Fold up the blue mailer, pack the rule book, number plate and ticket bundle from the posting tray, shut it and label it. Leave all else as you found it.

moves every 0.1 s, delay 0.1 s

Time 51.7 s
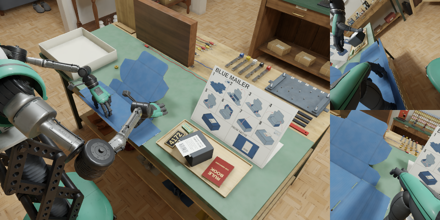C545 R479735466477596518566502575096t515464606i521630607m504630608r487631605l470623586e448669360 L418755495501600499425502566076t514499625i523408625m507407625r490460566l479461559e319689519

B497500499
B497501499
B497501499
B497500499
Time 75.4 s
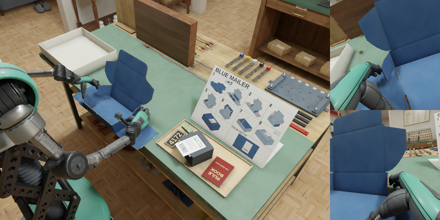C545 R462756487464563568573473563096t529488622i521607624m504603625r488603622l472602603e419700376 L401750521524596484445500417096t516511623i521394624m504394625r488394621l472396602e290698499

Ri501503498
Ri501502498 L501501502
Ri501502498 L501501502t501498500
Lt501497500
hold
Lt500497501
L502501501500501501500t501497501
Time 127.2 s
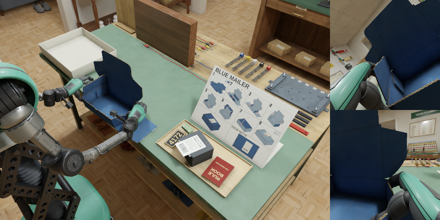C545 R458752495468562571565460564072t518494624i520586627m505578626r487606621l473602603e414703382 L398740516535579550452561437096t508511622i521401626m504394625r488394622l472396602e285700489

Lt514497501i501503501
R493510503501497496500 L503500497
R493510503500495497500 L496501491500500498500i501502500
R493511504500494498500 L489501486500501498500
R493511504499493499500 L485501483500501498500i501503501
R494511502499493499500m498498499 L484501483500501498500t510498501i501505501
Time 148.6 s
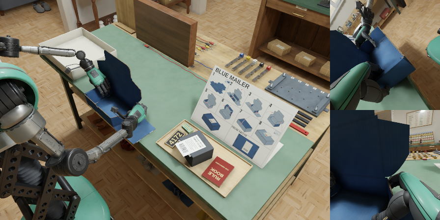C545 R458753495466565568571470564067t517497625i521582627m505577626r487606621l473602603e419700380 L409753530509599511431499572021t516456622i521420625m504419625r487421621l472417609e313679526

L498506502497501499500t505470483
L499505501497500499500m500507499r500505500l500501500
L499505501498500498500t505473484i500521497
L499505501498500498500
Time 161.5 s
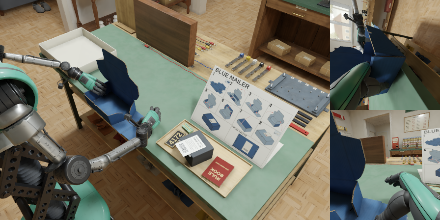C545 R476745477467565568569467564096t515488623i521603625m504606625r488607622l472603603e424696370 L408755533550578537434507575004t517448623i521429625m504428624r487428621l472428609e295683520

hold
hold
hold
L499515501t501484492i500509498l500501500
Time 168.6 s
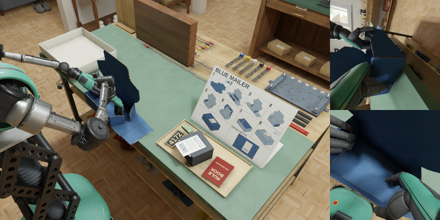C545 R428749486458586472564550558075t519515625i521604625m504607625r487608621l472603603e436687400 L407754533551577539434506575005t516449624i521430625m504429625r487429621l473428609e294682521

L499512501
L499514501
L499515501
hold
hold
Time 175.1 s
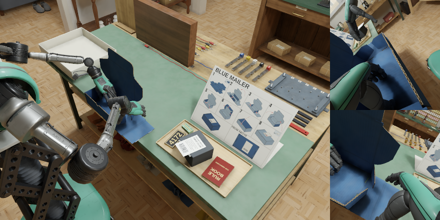C545 R459737469475595515571508570096t515488623i521606624m504612623r487611620l472605602e443674361 L418757515501600499427501568061t515491624i521415625m504416625r487415621l472413609e323684520

R510506500m500496502
Lm499499500
Lt499498500
hold
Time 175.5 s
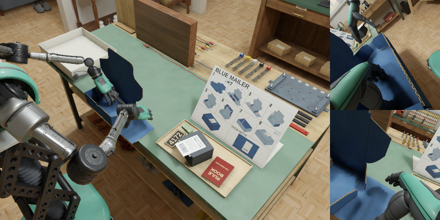C545 R466741468476595519571504571096t515488623i521606624m504607625r487607622l472604602e442675361 L418757515501600499427501568061t516492624i521416625m504416625r487415621l472413609e324684520

Lt498498500
Lm500499501
R500500500 Lt498497500
hold
hold
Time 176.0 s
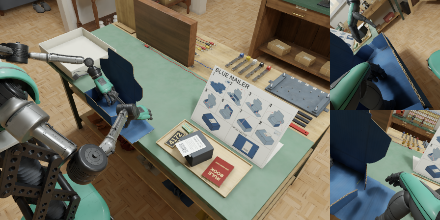C545 R465741468476595519571504570096t515488623i521606624m504607626r487607622l472604602e442675361 L418757515501600499427501568061t516492624i521416625m504416625r487415621l472413609e324684520

hold
Lt497496501
hold
hold
Lt497496500
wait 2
Lm500498501
hold
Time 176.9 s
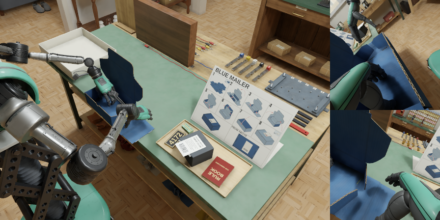C545 R465741468476595519571504570096t515488623i521606624m504607626r487607622l472604602e442675360 L418757515501600500427501568061t516491625i521415625m504416625r487415621l472413609e324684520

Lt496496499
R500502503
R491512513500501499500 Lt496495499
R480523525500502498500 Li500501500
R470524533500501497500e489527527
R466515535499500497500
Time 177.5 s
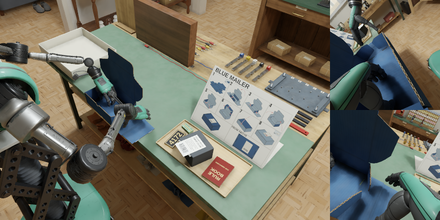C545 R462745472477595519572503570096t515488623i521606624m504607626r487607622l472604602e440679365 L418757516502600499427502568060t515491624i521415625m504416625r487415621l472413609e324684520

R467507534498500497500
R470504532497500497500
R472504532496500496500i500500501 Lt497496501
R473504529497500497500
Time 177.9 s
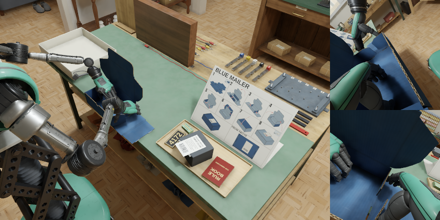C545 R449750485481597517572502569096t514488623i520606624m504607626r487607622l472604602e436688376 L418757516502600499427502568060t515491624i521416625m504416625r487415621l472413609e324685520

R493501508t506499501i502501500
R520497479502500502500t505498500
R535495461504500503500e515479459 Lt498496500
R534495456504500501500t502498499e513477456 Lm500499500
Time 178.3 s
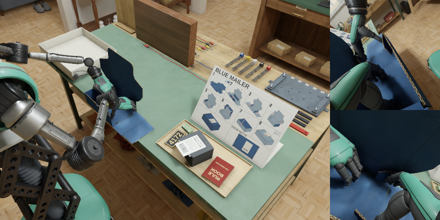C545 R446750488483597515572502569096t516489623i521605624m504606626r487607622l472604602e434690379 L418757516501600499427501568059t515489625i521416625m504415626r487415621l472413609e324685521

R524497455504502494500t499499500e503482455 Lt498498500i500499500
R511499454503503486500t498500500
R498501454503504479500 Li500499500
R491503454504504475500
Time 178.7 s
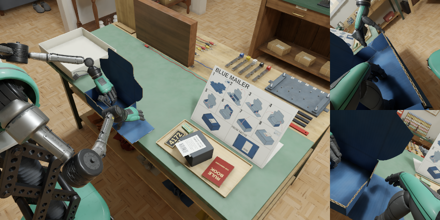C545 R456748470491597521573492567096t516487623i522606624m504606626r487607622l472604602e436683361 L418757516501600500427501568059t515490625i521417625m504416625r487415621l472413609e324685521

R487507457507504475500 Li500499500
R486511461509503476500
R484517467511503478500e463508477
R482523473513502480500e472509489 Lt498498499
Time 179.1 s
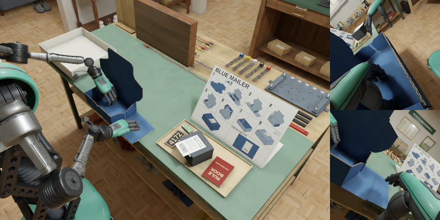C545 R453750452526592529569462562096t515488623i522606624m504606626r487607622l472604602e423682344 L418757516501600500427501568059t515490625i521416625m504415625r487415621l472413609e324685521

R482527477515501481500e477513499 Lm500499501
R482533480517500480500e476522510 Li500499500
R483537484518500480500e475530523 Lt499498500
R489537493517499482500
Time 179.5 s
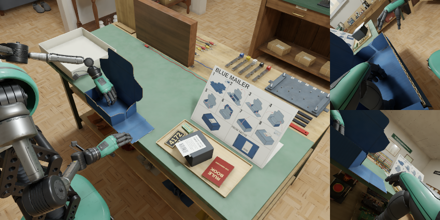C545 R447760442550574544555433550096t515488623i522606624m504606626r487607622l472604602e413688342 L418757516501600499427502568060t515490624i521416625m504415625r487415621l472413609e324685520

R499534502514499486500 Li500498500
R504532506511499488500
R503522505507500493500 Lt499498501
R501510502502500497500
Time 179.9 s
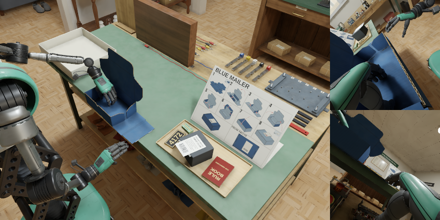C545 R446773441564550559537413534096t515488623i522606624m504606626r487607622l472604602e405701360 L418757516502600499427502568060t515491624i521415625m504416625r487415621l472413609e324685520

Li500501500
hold
hold
hold
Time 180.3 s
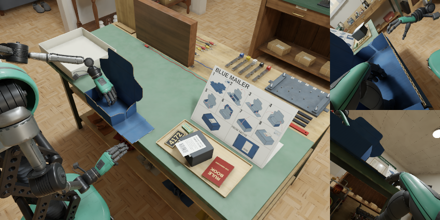C545 R446776441565547560535412532096t515488623i522606624m504606626r487607622l472604602e404703364 L418757516501600500427501568060t515490625i521415625m504416625r487415621l472413609e324685520

hold
R502500500
Lt499499500
hold
hold
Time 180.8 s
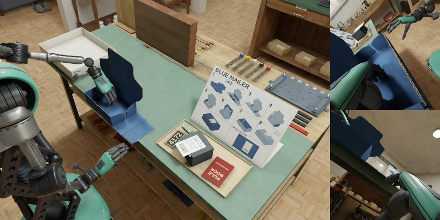C545 R446776441565547559535412532096t515488623i522606624m504606626r487607622l472604602e404703364 L418757516501600500427501568060t515490625i521415625m504416625r487415621l472413609e324685520

hold
Lm499498501
hold
hold
hold
Lm500497501
Lt500499500
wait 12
Lm499496500
hold
hold
hold
Lm500498501
hold
Li500501500m500499501
hold
hold
Lm500499501
Lm500500501
hold
hold
hold
hold
hold
Lm500500501
hold
hold
Lm501501501
hold
hold
hold
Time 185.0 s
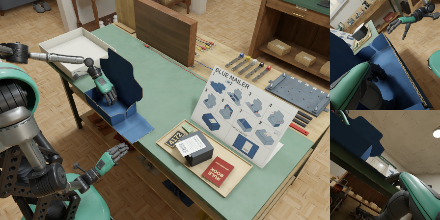C545 R446776441565547559535412532096t515488623i522606624m504606626r487607622l472604602e404703364 L418757516501600500427501568061t515491624i521416625m504415625r487415621l472413609e324685520

hold
hold
Lt499498500m500501500
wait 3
Lt498497500
hold
Li500499500
hold
Lm500502500
hold
Lm500502501
hold
Lm500503501
hold
hold
R501500510500494500500
R501500523500484500500
R502499532500478501500 Lt499496501m501503500
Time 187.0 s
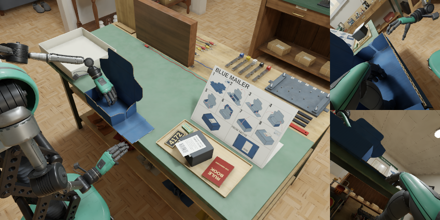C545 R446776443562547563533412534096t515488623i522606624m504606626r487607622l472604602e405703364 L418757515502600499427502568061t515491624i521415625m504415625r487415621l472413609e324685520

R502497533500477501500
R502490526499483501500
R501479515497491501500
R498469510494497504500
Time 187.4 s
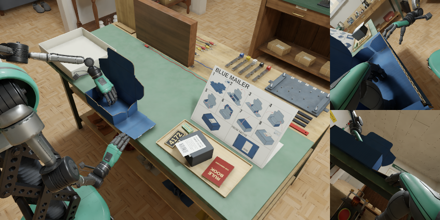C545 R446773455542548577523412542096t515488623i522606624m504605626r487607622l472604602e414701368 L419757516501600500427501568060t515491625i521415625m504418625r487415621l472413609e324684520

R497463511490501506500m501502499 Lt499496500m500499501
R495460514487504507500i500503499m501502499 Li500501500
R492459516486505508500i500506498 Lm500498501
R489459517486505509500i500508498 Lm501497500
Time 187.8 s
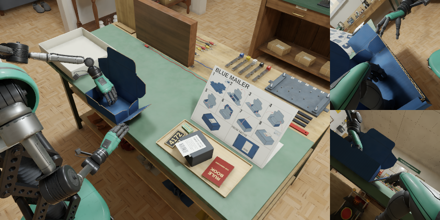C545 R444759459540563567532422554096t515488623i521601626m504607625r487607622l472604602e419692354 L419757516501600500427501568059t514491625i521415625m504418625r487415621l472413609e324684520

R486461517486506509500m499500500
R484464519487507509500i501505498 Lt501497499m501497500
R482469521487509509500
R481474525489511508500i502504498 Lm500497501
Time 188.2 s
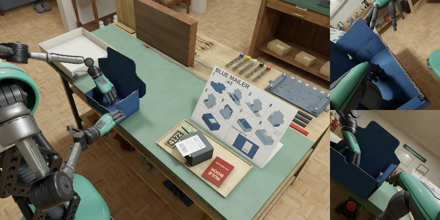C545 R438744466535579550547439564096t515488623i520605624m504607625r487607622l472604602e416689347 L418757516501600500427501568059t514490624i521416625m505417625r487415621l472413609e324684521

R481479528491513506500 Lt502497500
R486486522494511504500
R492494512496505502500 Lm499497501
Ri503505498 L498508499t502497501
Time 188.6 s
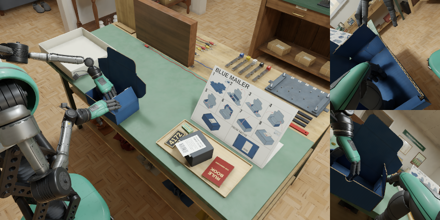C545 R432736474535587536562450561096t515488623i520605624m504607625r487607622l472604602e410698357 L418757516502600500427502568059t514490624i521416625m505416625r487415621l472413609e324685520

R500501501 Lm499497501
R500501500500500500500i504505498 Lt503497501i501500501m499496501
R500502501
hold
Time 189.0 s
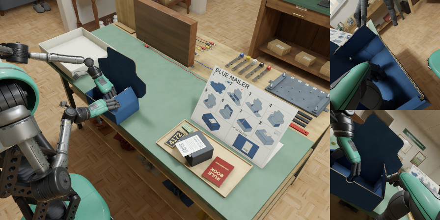C545 R432736474535587535562450561096t515488623i521606624m504607625r487607622l472604602e410698358 L418757516501600500427501568060t514491624i521416626m504416625r487415621l472413609e324684520

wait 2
Lt503498501i500499500
hold
Lt503498500
Lt503499500i500498499m500499500
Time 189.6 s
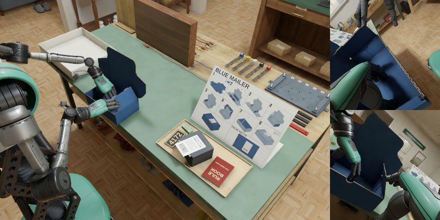C545 R431736474535587535562450561096t515488623i521606624m504607625r487607622l472604602e410699358 L419757516501600500427501568060t514490625i521416626m504415626r487415621l472413609e324684520

Lt502495500i500502500m500501500
Lt501488499i500506499m500504499
Lt501486499m501505500
Ri502503499 Lt501487499m501504500
Lt502490499i500503500m500501500
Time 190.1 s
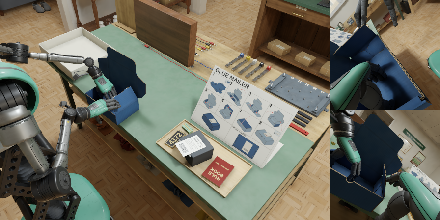C545 R431736474535587535562450561096t515488623i521606624m504607625r487607622l472604602e410699358 L418757516501600500427501568057t514490624i521419625m504418625r487415621l472413609e324684520

Lt501493500i500500501
R509504509502498498500 Lt501497500i500498500m500499500
R522508523507494493500i502500500e511501512 Lt501499500i500497500
R525511534505493495500 Li500496500
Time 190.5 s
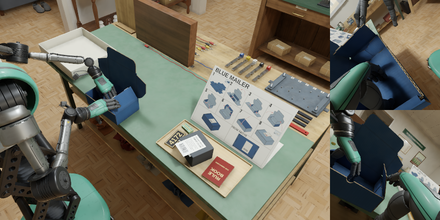C545 R432736475536586536561449561096t515488623i522609623m504607625r487607622l472604602e410699358 L418757516501600500427501568053t514488624i521421625m504418625r487415621l472413609e324684520

R515512538497496502500i501498501 Lt502500501
R504509533489499508500 Lm500498501
R499507523484500509500i501498500 Lt501500501
R499505514482500509500i501498501 Lt501500500
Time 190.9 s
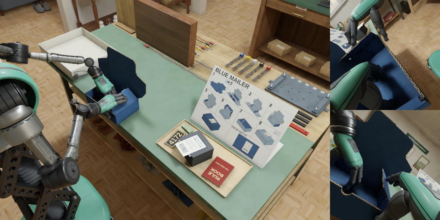C545 R439740489534587537558450564096t515488623i522608623m504607625r487607622l472604602e414701370 L418757516501600500427501568056t514489624i521419625m504417625r487415621l472413609e324684520

R501505509481500508500 Li500498500
R502504507481500507500e512497528
R503504505481500506500i500498501e511496528
R503504500485495506500
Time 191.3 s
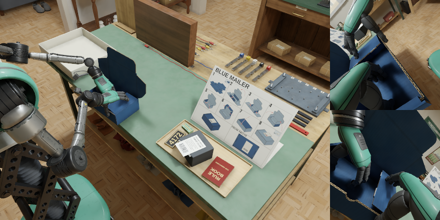C545 R438742492523596514563474574096t515488623i522606624m503607625r487607622l472604602e418701382 L418757516501600500427501568057t514489624i521418625m504417625r487415621l472413609e324685520

R503503492492485506500i499500500m501499501 Lt501501500
R504502486497478506500
R504502483499476507500
R505502485499475507500m501495501
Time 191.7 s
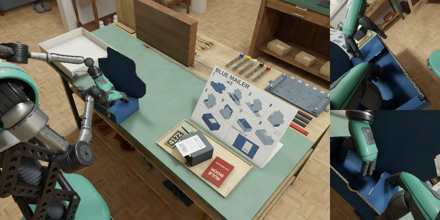C545 R439743490515599504549489586096t515488623i522606624m504609625r487607622l472604602e425697382 L418757516501600500427501568057t514489624i521417625m504417625r487415621l472413609e324685520

R507502488499475506500
R509503491499475505500m500494501
R509503493499475505500
R510503493499475505500
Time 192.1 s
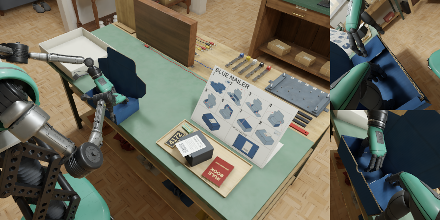C545 R440743485507600507516492598096t515488623i521606624m505608625r487608621l472604602e435688374 L418757516502600500427501568057t514489624i521417625m504418625r487415621l472413609e324685520

R511503493500475505500m500495501
R512503495500474504500r500498500
R512503499499474502500
R512504503498473501500m499495501
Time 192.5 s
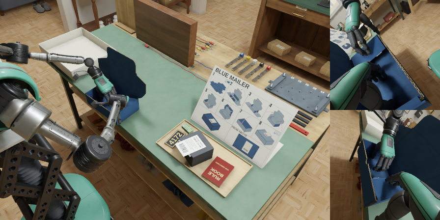C545 R444743483499600509481491598096t515488623i521606624m504607625r487607621l472604602e443680374 L418757516502600500427501568057t514489624i521417625m504418625r487415621l472413609e324685520

R512504506498472501500r501500500
R513504508499472501500r500501500
R513504509499472500500
R510506507497476498500m500499501
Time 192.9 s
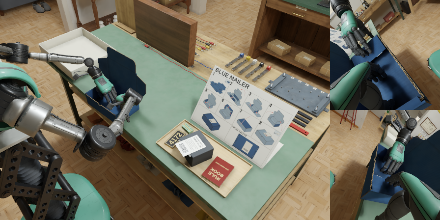C545 R448744485496600507445492583096t515488623i521606624m504604625r488606621l472604602e445679385 L419757516502600500427501568057t514489624i521417625m504418625r487415621l472413609e324685520

R505510504493483494500
R502512504494491491500m500500501
R503510507499497491500
R503506507502500493500m501499500
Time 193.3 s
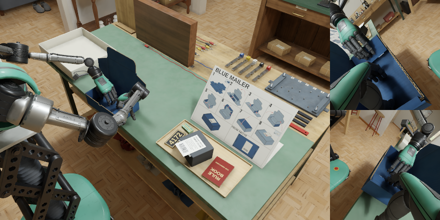C545 R451747487501600501425500567096t515488623i521606624m504605626r487607621l472604602e445678397 L418757516502600500427501568057t514489624i521417625m504417625r487415621l472413609e324685520

hold
R502502502m500499500
hold
Ri499500500
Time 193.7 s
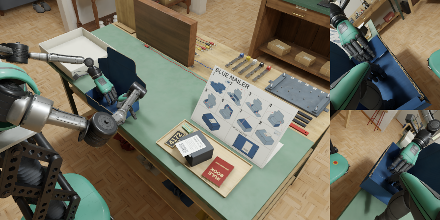C545 R452748488507600503425503567096t515488623i522606624m505606626r487607621l472604602e444678398 L418757516502600500427501568057t514489624i521417625m504417625r487415621l472413609e324685520

Rt503516502
Rt504524503
Rt505538502
Rt503531500
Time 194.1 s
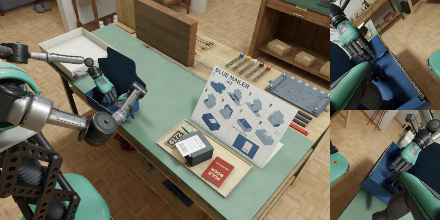C545 R452748488507600503425503567085t518506626i521606624m505606626r487607621l472604602e444678398 L418757516502600500427501568057t514489624i521417625m504417625r487415621l472413609e324685520

Rt502527498
Rt501517498
hold
hold
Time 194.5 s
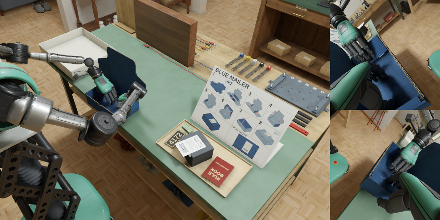C545 R452748488507600503425503567053t521538625i521606624m505606626r487607621l472604602e444678398 L418757516502600500427501568057t514489624i521417625m504417625r487415621l472413609e324685520

hold
hold
Ri501500500m499490500r500492501l500493504
Ri501491503m499486501r500483503l498486506
Ri502483504r498483503l498486506
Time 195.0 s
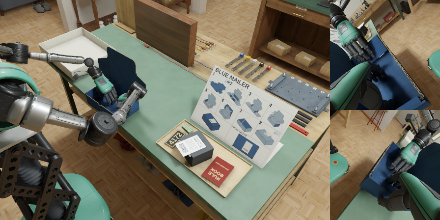C545 R452748488507600503425503567049t521540624i521606624m504604625r487602622l472601604e444678398 L418757516502600500427501568057t514489624i521417625m504417625r487415621l472413609e324685520

Ri502483504m500490501r498483501l498491503
Ri501482503m500494500r496482500l501492502
Ri501482502m500496500r497482499l501494501
Ri500482501r498483498l501494501
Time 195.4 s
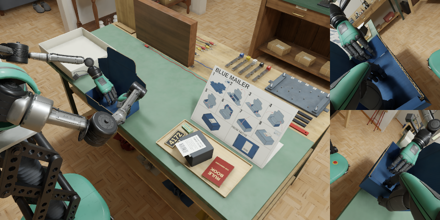C545 R452748489507600503425503567034t521540624i523587629m504592626r484583624l470586610e444678398 L418757516502600500427501568057t514489624i521417625m504417625r487415621l472413609e324685520

Ri499482500r502484497l501496500
Ri498483499r505484496l502497500
Ri497483498r506485496l502497499
Ri497487499r505486496l502497499
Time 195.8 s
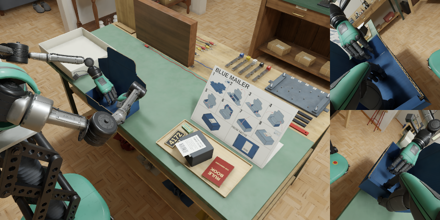C545 R451748489507600503425503566027t521539625i523573630m504590626r485570622l471580610e444678398 L419757516502600500427501568057t514488624i521416625m504416625r487415621l472413609e324685520

Rt498505498r504487497l501497499
R504502499t494499499i499480496m500498499r500500499
R507506504503500497500m500496499r499501500l500495500
R509510508505501495500m500495499l500494500
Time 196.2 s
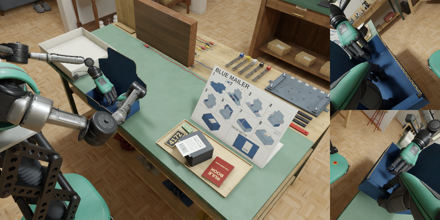C545 R451749489507600503425503566028t519535625i522568629m504589626r488566621l472576609e444678398 L419757515502600500427502569056t514487624i521416625m504415625r487415621l472413609e324685520

R508512506504501496500t498500499m500495499
R506512502t499501500m500495500l500495500
R505512500t499501499m500495500l500495500
R505512499t499501499m500495500l500495500
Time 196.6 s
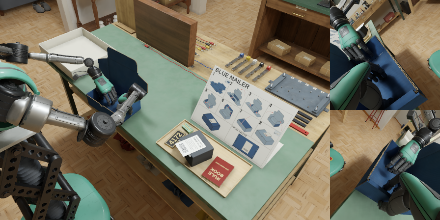C545 R452751492510599509426502567028t516530625i522565629m504582625r488567622l472569609e443680399 L419757515502600500427502568056t514486624i521416625m504415625r487415621l472413609e324685520

Rm500495500l500495500
Rt500501499m500495500l500495500
Rm500495500l500495500
Rt500500499m500495500l501495500
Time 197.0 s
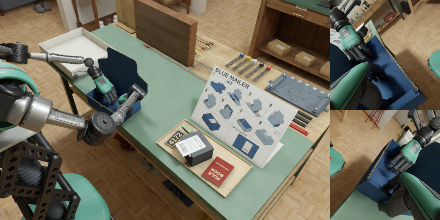C545 R452752492510599509426502567027t515529625i522565629m504576625r488567622l472563609e443680399 L419757515502600500427502568056t514486624i521416625m504415625r487415621l472413609e324685520

R506508497m500495500l501495500
R508507496500500500500t500499500m500495500l500495500
R510507493501500501500m500495500l500501500
R512507492501500501500t500499500m500495500l500501500
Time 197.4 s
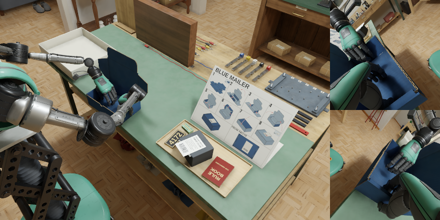C545 R452752492509599510425500567025t515527624i522565629m504570625r488567622l472558610e443680399 L418757515502600499427502568056t514486623i521416625m504414625r487415621l472413609e324685520

R513507491501500501500m500495500
R512507491501500502500m500498500
R511507492500500502500t501511498i498478494m500498499r500499500l500498499
R510507494500500501500t502525492i498470490m500493497r500497499l501497499
